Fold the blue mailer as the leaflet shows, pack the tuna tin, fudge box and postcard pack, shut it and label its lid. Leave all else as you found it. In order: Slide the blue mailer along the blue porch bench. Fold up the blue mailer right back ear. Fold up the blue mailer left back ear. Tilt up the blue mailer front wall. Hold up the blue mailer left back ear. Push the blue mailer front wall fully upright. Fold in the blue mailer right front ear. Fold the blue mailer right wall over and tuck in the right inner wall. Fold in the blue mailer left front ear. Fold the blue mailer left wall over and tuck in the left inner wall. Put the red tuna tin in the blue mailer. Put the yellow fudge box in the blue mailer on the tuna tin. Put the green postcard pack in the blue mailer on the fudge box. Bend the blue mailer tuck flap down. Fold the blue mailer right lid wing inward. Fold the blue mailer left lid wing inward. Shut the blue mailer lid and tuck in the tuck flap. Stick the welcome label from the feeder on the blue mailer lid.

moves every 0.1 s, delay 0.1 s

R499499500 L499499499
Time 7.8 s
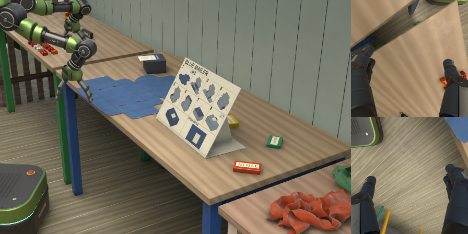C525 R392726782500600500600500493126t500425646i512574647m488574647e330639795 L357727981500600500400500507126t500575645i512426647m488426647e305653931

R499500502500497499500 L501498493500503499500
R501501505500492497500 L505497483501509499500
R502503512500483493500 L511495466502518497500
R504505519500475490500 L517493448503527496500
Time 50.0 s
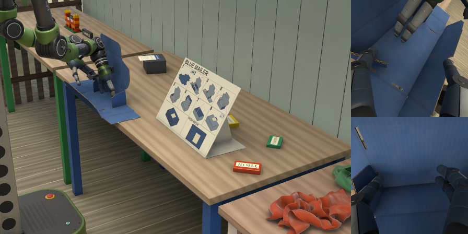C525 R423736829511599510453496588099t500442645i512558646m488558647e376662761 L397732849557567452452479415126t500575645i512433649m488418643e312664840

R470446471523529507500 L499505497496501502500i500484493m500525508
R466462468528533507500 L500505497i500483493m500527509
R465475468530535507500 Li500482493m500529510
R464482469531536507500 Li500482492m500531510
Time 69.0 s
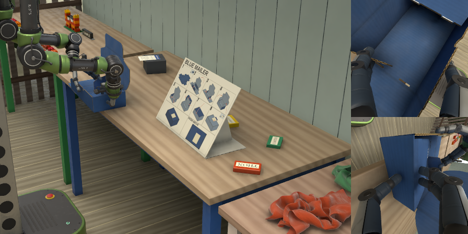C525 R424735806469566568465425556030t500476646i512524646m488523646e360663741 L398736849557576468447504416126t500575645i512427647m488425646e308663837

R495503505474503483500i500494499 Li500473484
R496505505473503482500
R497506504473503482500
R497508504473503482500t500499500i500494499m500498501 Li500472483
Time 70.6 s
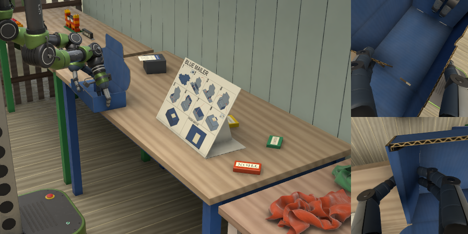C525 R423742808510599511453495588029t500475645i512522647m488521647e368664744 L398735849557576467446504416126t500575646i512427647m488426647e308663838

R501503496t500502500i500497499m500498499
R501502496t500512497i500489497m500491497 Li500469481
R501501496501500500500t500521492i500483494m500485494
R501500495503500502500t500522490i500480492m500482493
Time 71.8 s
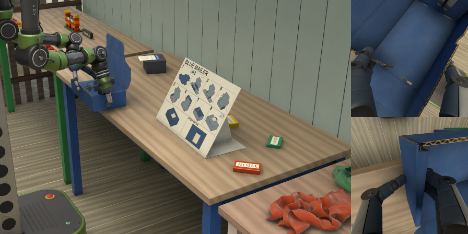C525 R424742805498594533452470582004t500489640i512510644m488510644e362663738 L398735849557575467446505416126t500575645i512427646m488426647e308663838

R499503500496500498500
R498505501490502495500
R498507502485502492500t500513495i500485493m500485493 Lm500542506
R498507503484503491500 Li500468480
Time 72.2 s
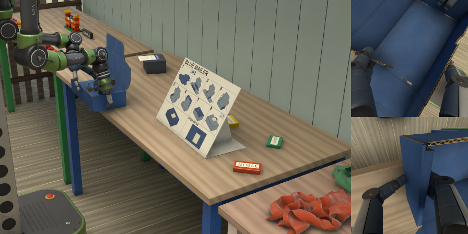C525 R424743805500596529452474584004t500489641i512510644m488510644e364663739 L398735849557576467446505416126t500575645i512427646m488426647e308663838

R498508504484503491500
R498508503486502493500
R499508502491501495500
Rt500516493i500487495m500487495
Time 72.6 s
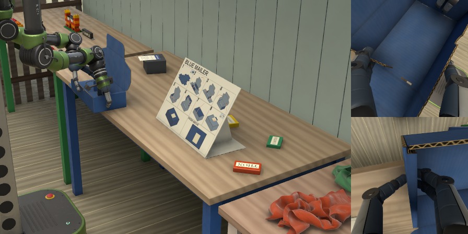C525 R424744805510599512452494588003t500488641i512509643m488509643e368664744 L398735849557576467446505416126t500575646i512426647m488426646e308663838

hold
Li500469480
Lt500499500
hold
R500505501
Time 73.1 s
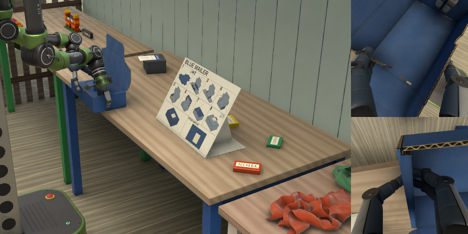C525 R424744805512599510452496588003t500488641i512509644m488509643e368664744 L398735849557576467445505416126t500574646i512426647m488426647e308663838

R500502501 Lt500500501
R501501501500499501500 L499500499498498500500
R503501502500496501500 L498500498498496500500
R505502503500495500500 L497500497498494499500t500499500
R506502503500494500500 L496500496498493499500
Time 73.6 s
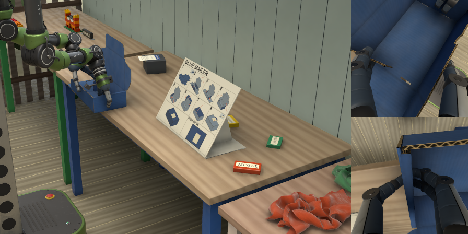C525 R425744806511599510450496587003t500488642i512509644m488509644e368664744 L397735849557576469448505415126t500575646i512426647m488426647e306663837

R505502502500495500500 L496500496498494499500t500500499
hold
Li500470481
hold
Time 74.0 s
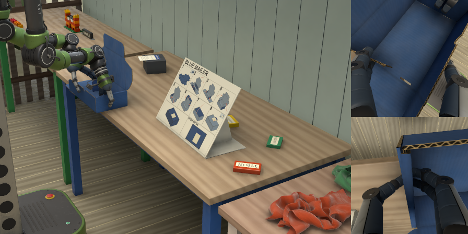C525 R426744807510599511446496584003t500488642i512509644m488509644e368664745 L397735848559575471452505412126t500575645i512426647m488426647e304663835

hold
R500501500t500514494i500488495m500488495
R500500500t500506498i500495498m500495498
R500499499t500499500i500501500m500501500
R500497499t500498500i500502500m500502500 Li500471480m500542507
R500490499t500497500i500503500m500503500
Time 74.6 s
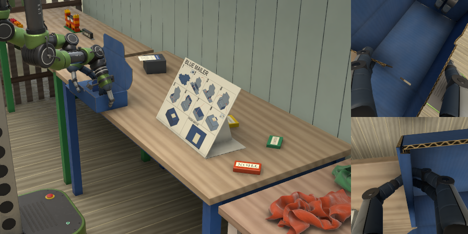C525 R426743807510599511446496584007t500486642i512511645m488511644e368664744 L397735848559575472452505412126t500575645i512425647m488426647e304663835

R500481499t500497500i500503500m500503500
R499465499t500488502i500515501m500514501
R502454498501500500500i500514502m500515502 Li500471481
R512457490507499503500t500490503
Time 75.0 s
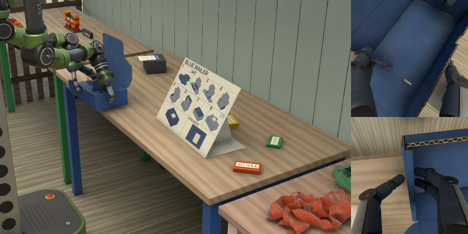C525 R426734806510599511446496584027t500477644i512522646m488522645e367664742 L397735848560575472452505412126t500575645i512425646m488426647e304663835

R523471482513498505500i500506501
R522491482513498504500t500497501 Li500472482
R515505488t500498500
R505514495
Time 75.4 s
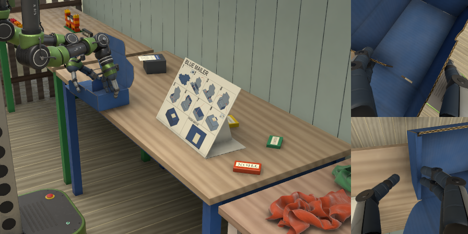C525 R433728802505597523445483582040t500472645i512530647m488527646e363663739 L397735848559575472452505412126t500575645i512427646m488427647e304663835

R501516498
R499512499i500497499
R499507499i500496500 Lm500541506
R499498498i500495499 L500500500i500469481
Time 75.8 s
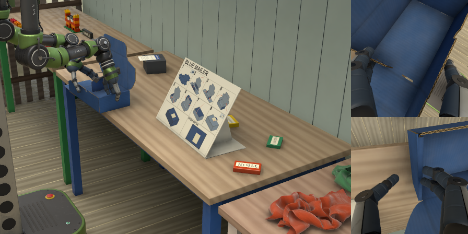C525 R433731802506597525445482582042t500471645i512531647m488530646e363663739 L397735848559575471452505412126t500575645i512427647m488427647e304663835

R499487501500500501500i500494500m500498501
R492479515504499504500
R483475533510498508500i500494499m500497500 Lm500540506
R473477553516497512500 Li500469481
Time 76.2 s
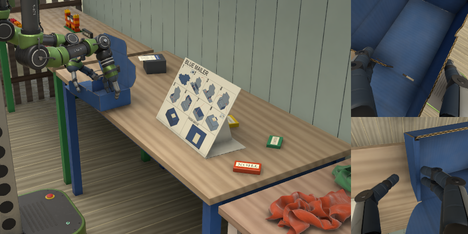C525 R431727806502596528445477580039t500471645i512526647m488528647e364663739 L397735848559575472452505412126t500575645i512426646m488427647e304663835

R468483564519496515500i500501500
R469504561519496514500
R475527553516497512500 Lm500542507
R482548537512498509500t500515499 Li500482486m500549509
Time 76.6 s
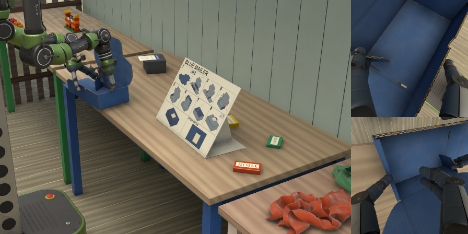C525 R422725825487588546447455572045t500466645i512527647m488528647e367664744 L397735848559576473454504411126t500575645i512403634m488444651e304663835

R490558518t500510499i500501500 Li500505503m500511502
R493556505t500496503 Li500521514m500474496
R499536502t500497501 L500500501500501500500i500524515m500466494
R499523499t500496501 L499500501505501503500i500519510m500472494
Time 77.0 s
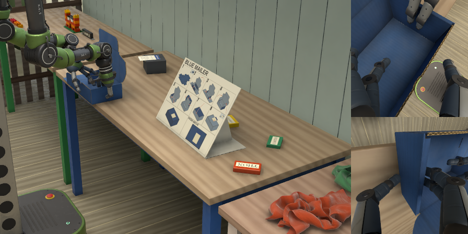C525 R419741830483585550449449569036t500475645i512528647m488528647e370664747 L397736848559575471452503412126t500575645i512415642m488441651e304663835

R499517498 L497502501510502506500i500511505
R499510498 L496502502513503508500
R499506498t500497501 L495503504514504508500m500498499
Rt500495501 L494502506511506506500
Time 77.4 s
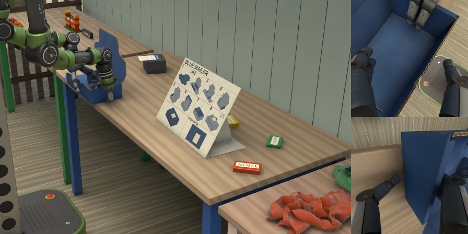C525 R420745830483585550449449569035t500476644i512528647m488528647e371664748 L396736849553582478449510414126t500575645i512426646m488427647e303663836

Rt500494502 L493501507507507504500
Rt500492502 L492500508504507502500
Rt500491503 L493500508503506501500
Rt500490503
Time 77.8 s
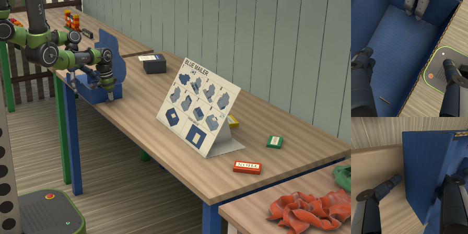C525 R420745830483585550449449569034t500476644i512528647m488528647e371664748 L393737851549585480443514419126t500575645i512426646m488426647e304663836

Rt500489503
Rt500488503 L499499501500501500500
Rt500487503
Rt500486503
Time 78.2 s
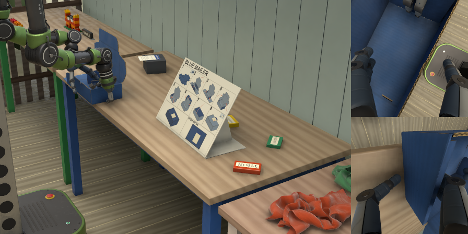C525 R420745830483585550449449569035t500475645i512528647m488528647e371664748 L393737852548585480441515420126t500575645i512426646m488426647e304663836

Rt500485503
hold
R498504500499500500500t500497502i500496500m500495500 L500499500t500495500i500505500m500504500
R497496501495501497500t500502501i500495500 L498491501t500487500i500512500m500512500
R495489503490502494500t500503501i500495500m500495500 L496483502t500488500i500512500
R494487504485503491500t500504500i500495500m500495500 L494473503t500489500i500511500m500510500
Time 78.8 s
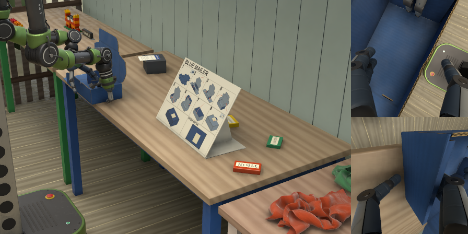C525 R419744830485587548448452571031t500476646i512524647m488524647e371664748 L393736852548585480441515421115t500566646i512435647m488434647e304663836

R495489504482504489500t500506500i500495500m500495500 L492469505501501499500t500489500i500511500m500511500
R495496502481504488500t500506500i500495500m500495500 L493467508503507493500t500488500i500511500m500511500
R497501501482504488500t500505500i500495500m500495500 L496470512506515485500t500489500i500511500m500511500
R498503501484503489500t500506500i500495500m500495500 L498476515508523477500t500489500i500511500m500511500
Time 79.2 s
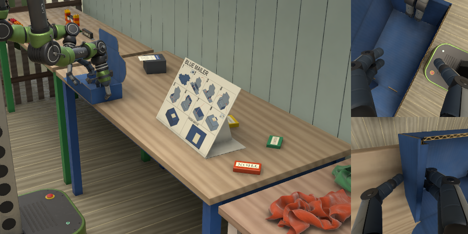C525 R418742831497595530447473580019t500482646i512519647m488518647e373663754 L391726854551584480439518423088t500552646i512448647m488447647e301663833

R499503501486502491500t500506500i500495500m500495500 L498483516510529473500t500489500i500512500m500511500
R498503500488502493500t500505500i500495500m500495500 L495488515512532471500t500489500i500512500m500511500
R498502500492501495500t500500499i500495500m500495500 L491491513514535472500t500497500i500502500m500502500
R498501500495501497500t500499500i500495500m500494500 L484493510514537473500t500489498i500508499m500509499
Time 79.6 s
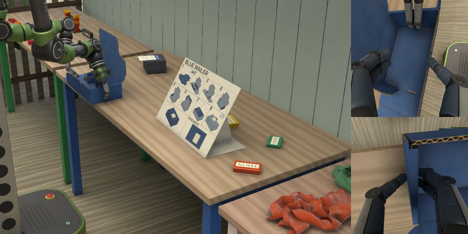C525 R418743831508599515447491585008t500488646i512513647m488513647e375662760 L391720859566569470428546448062t500540646i512461647m488460647e301662830

R499501498t500507497i500497498m500496498 L479494508515539475500t500499500i500501500m500501500
R502501492499500500500t500517493i500491496m500491496 L472496506515540477500t500490498i500509499m500508499
R504500485t500525487i500485493m500485492 L467498504515541479500t500502501i500501500m500501500
R506500478t500524487i500482492m500482491 L461500503514542481500m500501500
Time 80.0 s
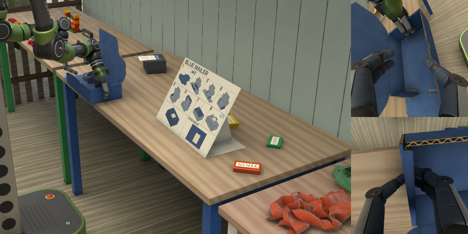C525 R418743830510599512448495585004t500490645i512512646m488511647e375662760 L384718862566557451431571489051t500533645i512466646m488465646e301662828

R507500473500499500500m500481491 L458502503514541484500t500504501
R508500472t500522488i500482491 L460503503512537487500
R508500471 L466503502510530490500
R509499471 L477502501507520494500
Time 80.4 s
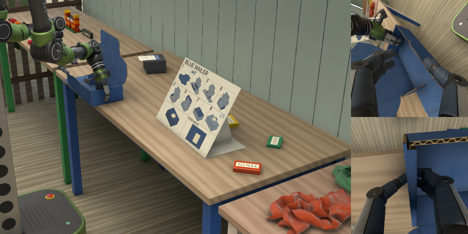C525 R421743822509599512447495585003t500491644i512512646m488511646e373663753 L371718863550554433449581527054t500536646i512465646m488465647e302662826

R508499471
R508500473500499500500
R507499477
R504500484 L499500499
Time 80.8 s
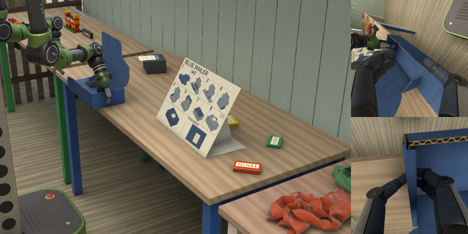C525 R423743813509599512446495584003t500491644i512511646m488511646e370664747 L366719863544556429456582537054t500536646i512465646m488465647e302662825

hold
L499500499
hold
hold
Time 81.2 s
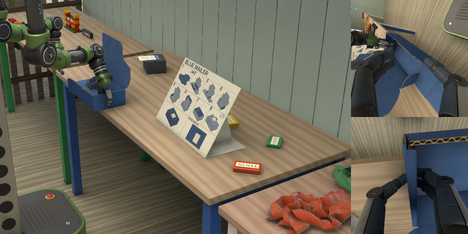C525 R424743810509599512446495584003t500491644i512511646m488511646e369664746 L366719863543556429456582537054t500536646i512465646m488465647e302662825

hold
R500499499
L499499499
R500499498
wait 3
R499498499t500516492i500486494m500485493
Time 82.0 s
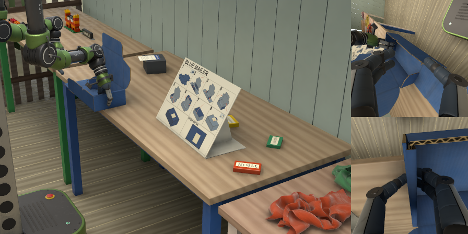C525 R424743810509599512446495584003t500491644i512511646m488511646e369664746 L366719863543556429456582537054t500536646i512465646m488465647e302662825

R499497500t500506498i500495498m500495498
R499496500t500499500i500501500m500501500
R499495500t500498500i500502500m500502500
R499490499t500497500i500503500m500503500
R499482499t500496500i500504500m500504500
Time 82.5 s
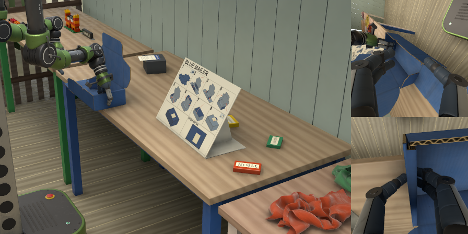C525 R424742810509599512446495584008t500488645i512514646m488513647e369664745 L366719863543556429456582537054t500536646i512465646m488465647e302662825

R500467499t500486500i500511500m500511500
R502455497502500500500t500484500i500512500m500513500
R512459490507499502500i500510500
R522473482512499503500t500494500
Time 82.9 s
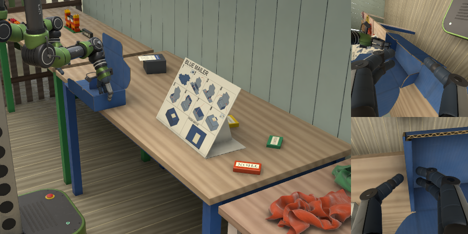C525 R425732810509599513446494584032t500475645i512524646m488524647e367664742 L366719863543556429456582537054t500536646i512465646m488465647e302662825

R522493483511499503500
R514507488
R505514495
R501516498501500500500
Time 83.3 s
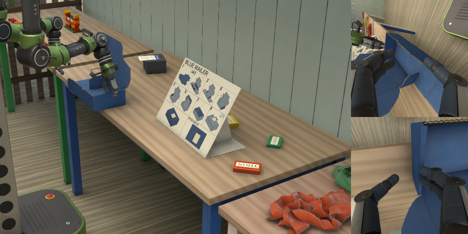C525 R431728805505597524445483582039t500471645i512528646m488528647e364663740 L366719863543556429456582537054t500536646i512465646m488465647e302662825

R500515499
R500513499i500499503
R500504499i500498504
R499495501
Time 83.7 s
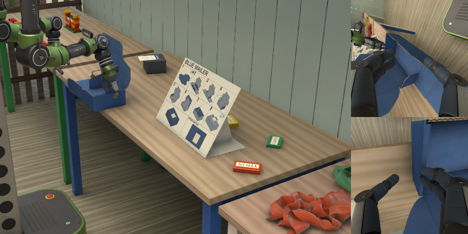C525 R431729805504596526445480581040t500471645i512529644m488528647e364663740 L365719863544556429456582537054t500536646i512465646m488465647e302662825

R492487515503499502500i500498505
R483481534509498506500
R473478554515497511500i500499501
R467482564519496514500i500500499
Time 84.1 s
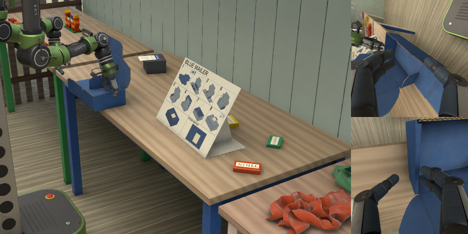C525 R428726811500595531445474580039t500471645i512528649m488528647e366664741 L366719863543556429456582537054t500536646i512465646m488465647e302662825

R469504561518496514500i500500498
R475528549516497512500
R484548531510498508500
R492555515
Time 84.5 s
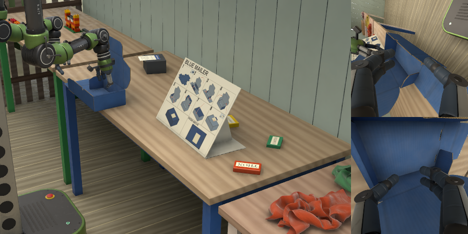C525 R418730832484586549448451570039t500471645i512527647m488528647e369664746 L366719863543556429456582537054t500536646i512465646m488465647e302662825

R496547504
R498534500
R499523499
R500517499
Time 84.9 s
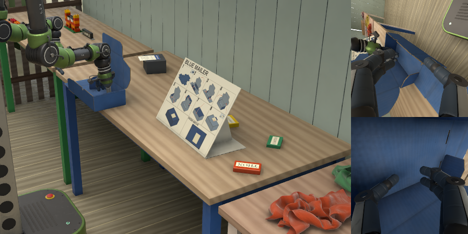C525 R417742833483585550449449569039t500471645i512527647m488528647e371664749 L366719863543556429456582537054t500536646i512465646m488465647e302662825

R500511499
R499508499t500497502
Rt500494503
Rt500492503
